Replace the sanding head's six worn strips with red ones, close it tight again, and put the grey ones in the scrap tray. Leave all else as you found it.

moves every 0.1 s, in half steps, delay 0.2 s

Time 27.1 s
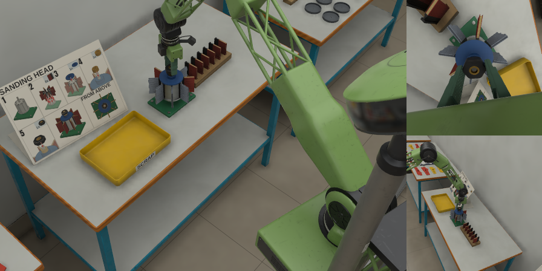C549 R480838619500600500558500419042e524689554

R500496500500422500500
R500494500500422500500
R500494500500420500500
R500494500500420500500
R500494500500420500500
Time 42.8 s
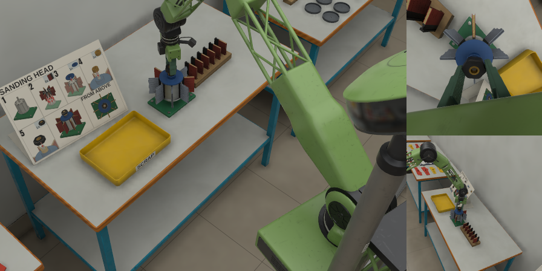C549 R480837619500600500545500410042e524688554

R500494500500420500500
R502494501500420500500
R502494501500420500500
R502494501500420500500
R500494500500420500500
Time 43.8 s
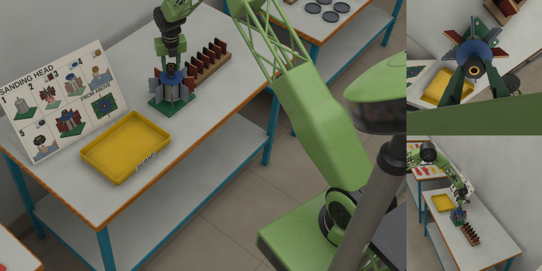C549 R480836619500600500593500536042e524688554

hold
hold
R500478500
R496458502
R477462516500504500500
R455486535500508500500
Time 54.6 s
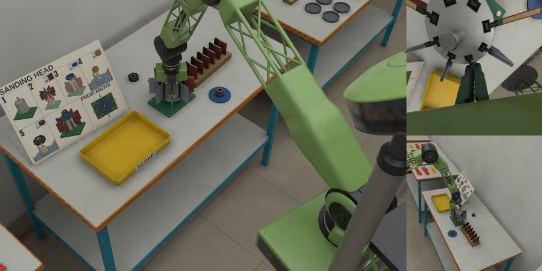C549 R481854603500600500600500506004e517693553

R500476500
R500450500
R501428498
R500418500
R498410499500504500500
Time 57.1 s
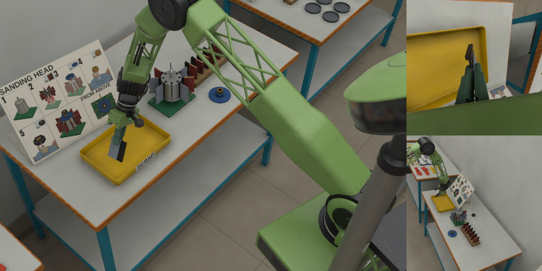C549 R432856535471587461447451430004e489696528

R494540494
R500518500
hold
R502500501
hold
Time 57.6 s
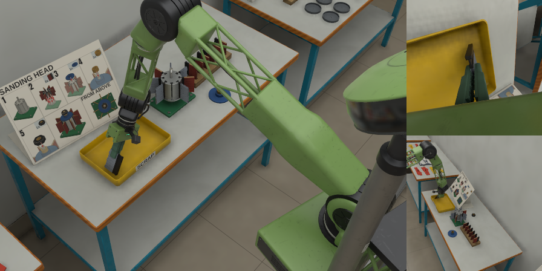C549 R430866533467586462443450435004e485704529

hold
hold
R500500500500500500514
hold
hold
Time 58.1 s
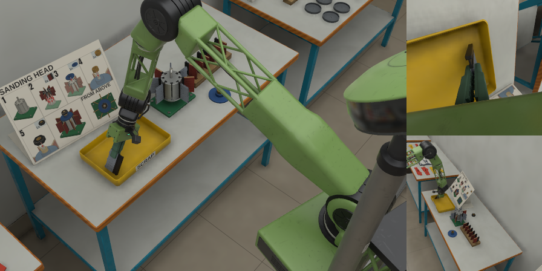C549 R430866533467587462443450435008e485704530

hold
R502490504
R509472511
R519454525501498498500
R527442542502492497500
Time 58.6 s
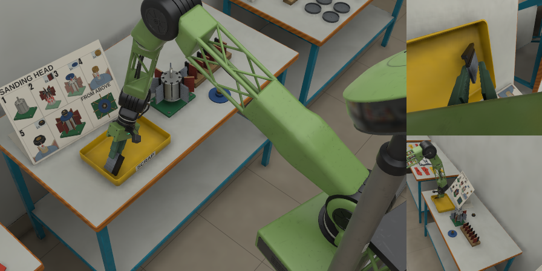C549 R431863534467587462443450435020e487701530

R533438563506486494500
R540440581513478492500
R540444596517472489500
R543448605518470488500
R543450612519470489500
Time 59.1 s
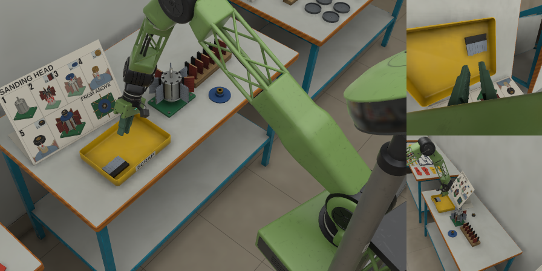C549 R441847552478591466452459422020e498690534

R544454618520468492500
R544460618520468492500
R544468622520468492500
R542476624522468493500
R540488627522468496500
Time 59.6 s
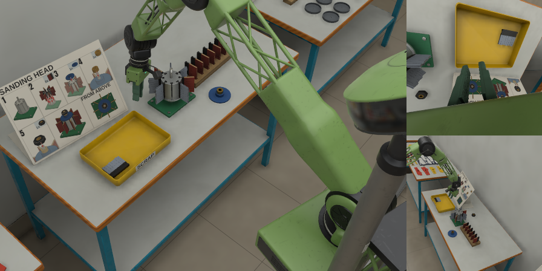C549 R454834588495598480478480405020e508687541

R539508622521468497500
R534534611520470499500
R526560587519474501500
R513584552514482500500
R504584522507490500500
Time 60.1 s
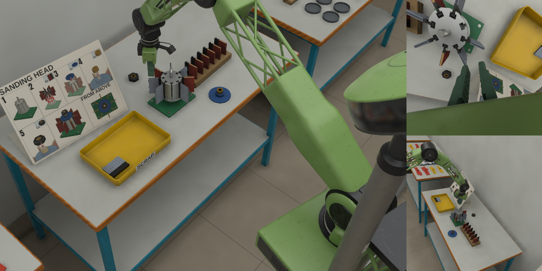C549 R463840615500600496502496400020e514695552

R500568507504496501500
R501540503503500499480
R501518498
hold
hold
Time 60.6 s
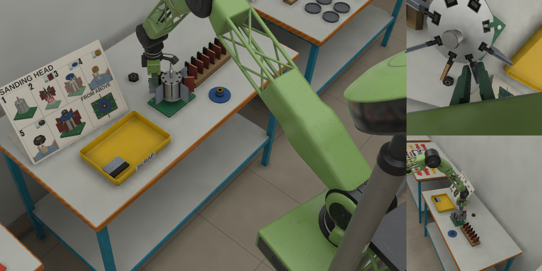C549 R464854618500600500506500400006e511705556

hold
hold
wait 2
R500476500
R500448500
R500424500
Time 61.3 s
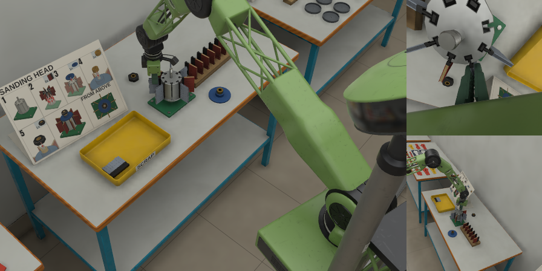C549 R464854618500600500506500400004e512704556

R500416500
R498414499
R496418492497502501500
R479438470494508501500
R463466440490514501500
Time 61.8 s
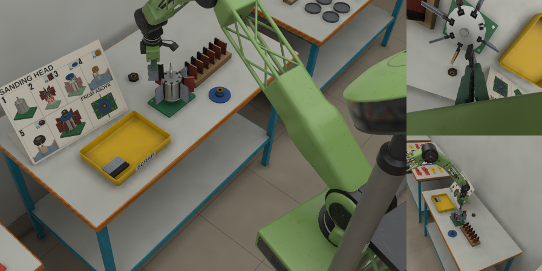C549 R464832617500600500506500400004e516690550

R445496409484522499500
R433518391478530500500
R428534385476534503500
R429542386475536505500
R428550388477536506500
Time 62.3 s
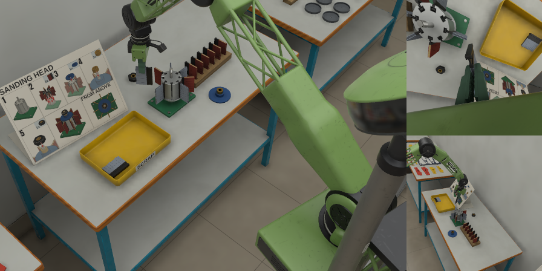C549 R450829596498599487486487402004e507688541

R427556389476534508500
R429558390476534511500
R430562396478536512500
R432568400480536513500
R433572405481534514500
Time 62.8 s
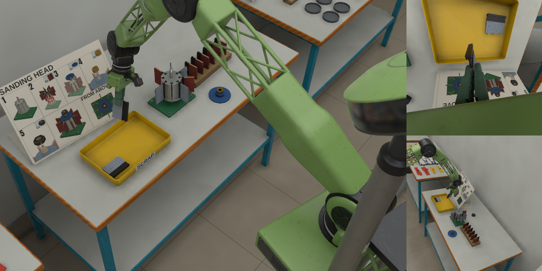C549 R431843566484594469457465417004e494696534

R446574426485526512500
R463572447490518508500
R482558473
R494540491
R500518500
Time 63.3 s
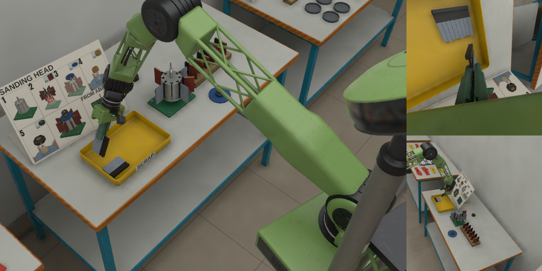C549 R416862545468587462443450435004e483709532

R500506500
R500502500
hold
R500500500500500500514
hold
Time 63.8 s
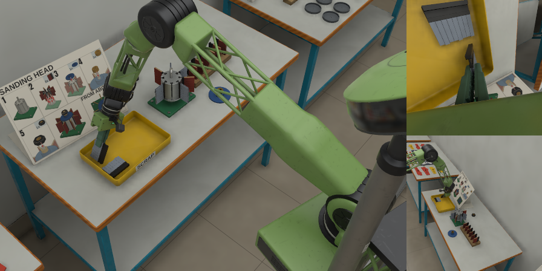C549 R416866545467587462443450435004e483711532

R500500500
hold
R502498501
R508480510
R516460520500498500500
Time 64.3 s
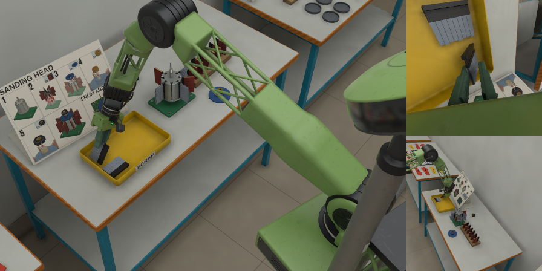C549 R416866545467587462443450435020e483711532

R529448532503490499500
R543446543506478494500
R558450558511458491500
R568454571518442491500
R579458584523430491500
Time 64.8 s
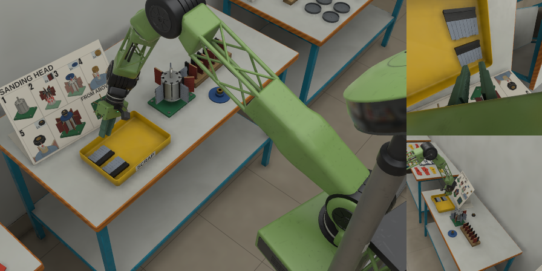C549 R424854553474589462451454426020e491702535

R588458595524422492500
R590464603527420496500
R590470607528420502500
R587478608528418504500
R585484607526420508500
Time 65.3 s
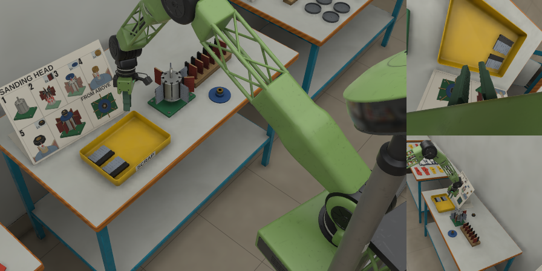C549 R447843578501597475510475404020e501694540

R576500599522426510500
R565516586519434510500
R544540560513454509500
R526558534508476506500
R511560517503490502500
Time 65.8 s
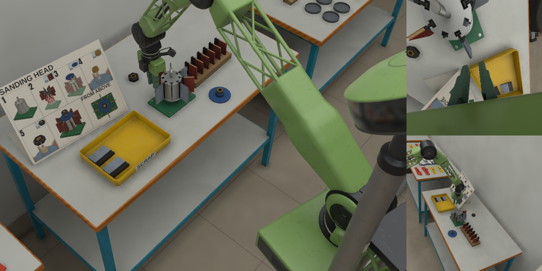C549 R467843604502600497570497429020e513692549

R502546504502496501480
R500524500
hold
hold
hold
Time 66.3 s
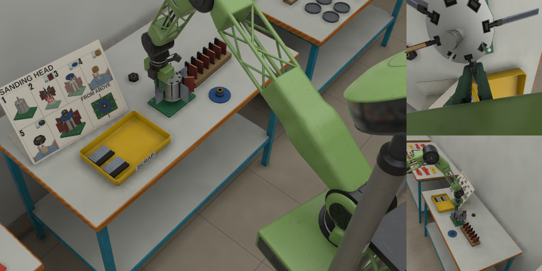C549 R469854607500600500575500434005e512698553

hold
hold
hold
R500478500
R500454500
R501432498
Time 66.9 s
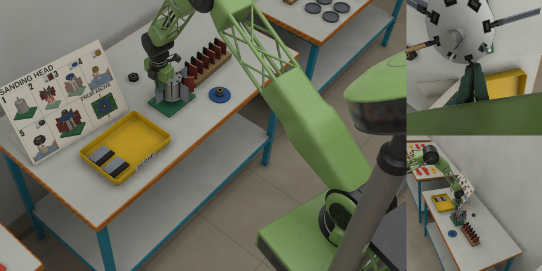C549 R469854607500600500575500434004e512697552

R501422498
R499416497498502499500
R497420493498506499500
R492444476496516495500
R483468453493530493500
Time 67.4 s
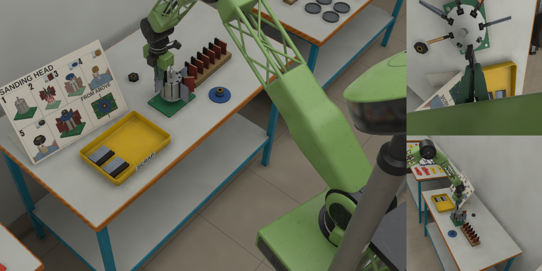C549 R469834606500600500574500433004e517683545

R473498425486550488500
R467520401480568487500
R460540390476578489500
R457552388473582494500
R456562389471582497500
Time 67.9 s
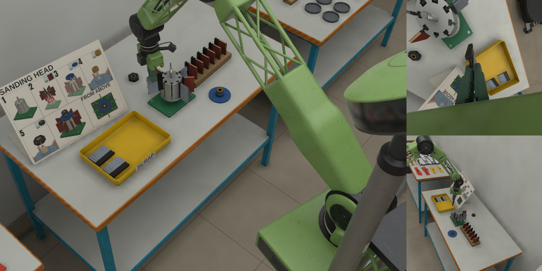C549 R462831587506599487538485409004e509683539

R454566395470582502500
R455564408472576506500
R461560421477568509500
R467556437482558509500
R474554452484550509500
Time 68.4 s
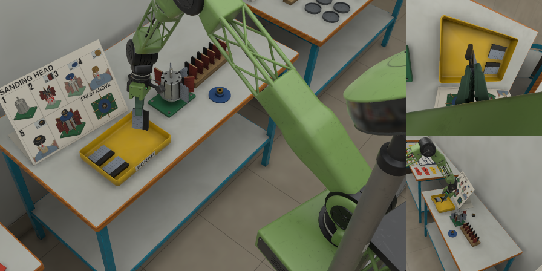C549 R450848560487592463468461414004e502692539

R481556468490536508500
R487554477494524506500
R493548488
R498534496499504502500
R500518500
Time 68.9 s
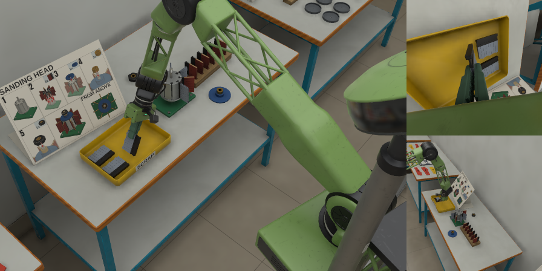C549 R444862549468587462443450434004e497702541

hold
hold
hold
R500500500500500500514
hold
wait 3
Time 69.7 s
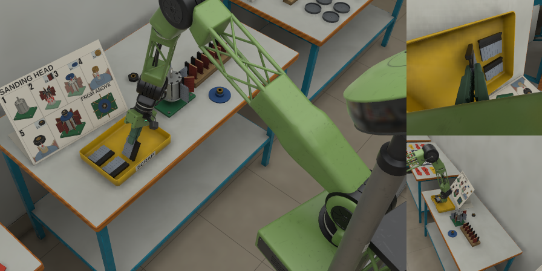C549 R444866549467586462443450435004e496704542

hold
hold
hold
R504490505
R513470513
R521450530501502498500
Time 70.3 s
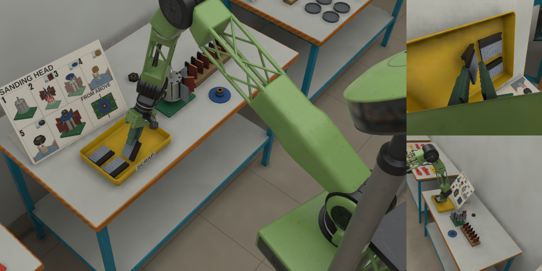C549 R444865549467586462443450435020e497703542

R528436552505508496500
R534432575508516491500
R540434596511526488500
R540438610513530484500
R541442616514532483500
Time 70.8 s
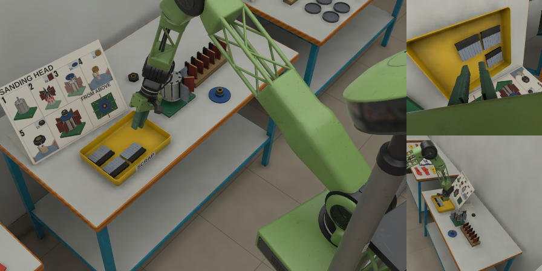C549 R453848566468590471433457440020e509689543

R541446619515532481500
R542452621512532482500
R544460622510534481500
R547466625509534479500
R547476625509532479500
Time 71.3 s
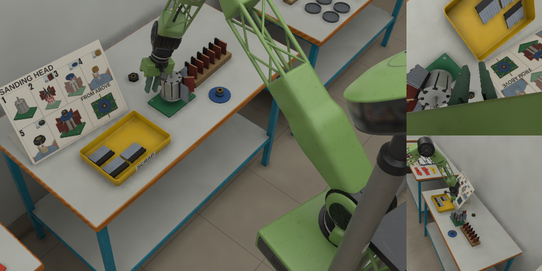C549 R465834598478597490411476460020e521682547

R546492626507532478500
R542518617505532477500
R537546599504528479500
R527574568503522485500
R513594535503512492500
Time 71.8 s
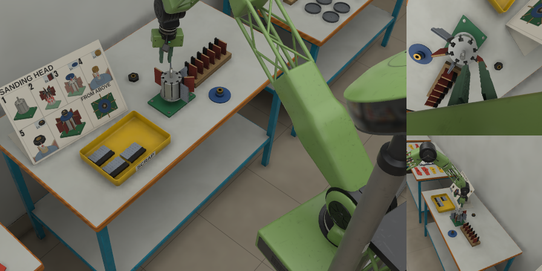C549 R476833628494600498401494485020e526694559

R502590511502504497500
R499566502
R500538500500500500480
R501516498
hold
